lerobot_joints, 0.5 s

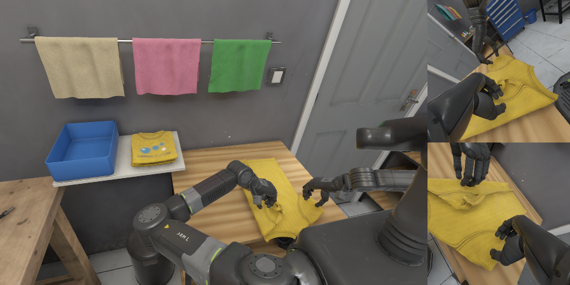R joints 89 72 -100 138 48 -55 52, 377 -202 46, 0 1 -100, 90 45 1, 30, tips 15 24 124, 21 69 125, 4 70 126, -12 70 121, -27 72 109. L joints 69 37 -72 113 85 -58 -20, 391 5 51, 0 -10 -99, -4 99 -10, 16, tips 15 -32 124, 21 -63 125, 4 -63 125, -13 -63 122, -28 -65 110. Torso joints 234. Base. Camera -87 374 731, 78 -24 -58, -25 -97 6
{"right_j1.pos": 89.0, "right_j2.pos": 72.3, "right_j3.pos": -99.7, "right_j4.pos": 138.2, "right_j5.pos": 47.7, "right_j6.pos": -54.5, "right_j7.pos": 52.3, "right_grip.pos": 32, "right_thumb_x.pos": 15.3, "right_thumb_y.pos": 23.9, "right_thumb_z.pos": 124.1, "right_index_x.pos": 20.8, "right_index_y.pos": 69.1, "right_index_z.pos": 124.8, "right_middle_x.pos": 3.6, "right_middle_y.pos": 69.7, "right_middle_z.pos": 125.5, "right_ring_x.pos": -12.2, "right_ring_y.pos": 69.6, "right_ring_z.pos": 121.3, "right_little_x.pos": -27.1, "right_little_y.pos": 72.3, "right_little_z.pos": 109.0, "left_j1.pos": 68.9, "left_j2.pos": 37.4, "left_j3.pos": -71.8, "left_j4.pos": 113.0, "left_j5.pos": 84.6, "left_j6.pos": -58.1, "left_j7.pos": -19.8, "left_grip.pos": 16, "left_thumb_x.pos": 15.2, "left_thumb_y.pos": -31.9, "left_thumb_z.pos": 123.9, "left_index_x.pos": 20.9, "left_index_y.pos": -62.5, "left_index_z.pos": 125.0, "left_middle_x.pos": 4.2, "left_middle_y.pos": -62.6, "left_middle_z.pos": 125.1, "left_ring_x.pos": -12.6, "left_ring_y.pos": -63.3, "left_ring_z.pos": 121.9, "left_little_x.pos": -28.0, "left_little_y.pos": -64.9, "left_little_z.pos": 109.5, "t1.pos": 233.7, "forward.pos": 0.0, "left.pos": 0.0, "turn_left.pos": 0.0}

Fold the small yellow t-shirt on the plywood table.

{"right_j1.pos": 84.5, "right_j2.pos": 70.8, "right_j3.pos": -101.0, "right_j4.pos": 137.2, "right_j5.pos": 40.6, "right_j6.pos": -54.0, "right_j7.pos": 56.4, "right_grip.pos": 32, "right_thumb_x.pos": 15.3, "right_thumb_y.pos": 24.0, "right_thumb_z.pos": 124.1, "right_index_x.pos": 20.8, "right_index_y.pos": 69.2, "right_index_z.pos": 124.8, "right_middle_x.pos": 3.6, "right_middle_y.pos": 69.7, "right_middle_z.pos": 125.5, "right_ring_x.pos": -12.2, "right_ring_y.pos": 69.7, "right_ring_z.pos": 121.3, "right_little_x.pos": -27.1, "right_little_y.pos": 72.3, "right_little_z.pos": 109.0, "left_j1.pos": 66.2, "left_j2.pos": 37.6, "left_j3.pos": -73.2, "left_j4.pos": 112.6, "left_j5.pos": 82.3, "left_j6.pos": -56.2, "left_j7.pos": -21.0, "left_grip.pos": 17, "left_thumb_x.pos": 15.3, "left_thumb_y.pos": -31.7, "left_thumb_z.pos": 124.0, "left_index_x.pos": 20.9, "left_index_y.pos": -62.7, "left_index_z.pos": 125.0, "left_middle_x.pos": 4.2, "left_middle_y.pos": -62.7, "left_middle_z.pos": 125.1, "left_ring_x.pos": -12.6, "left_ring_y.pos": -63.9, "left_ring_z.pos": 121.9, "left_little_x.pos": -27.9, "left_little_y.pos": -64.8, "left_little_z.pos": 109.5, "t1.pos": 233.7, "forward.pos": 0.0, "left.pos": 0.0, "turn_left.pos": 0.0}
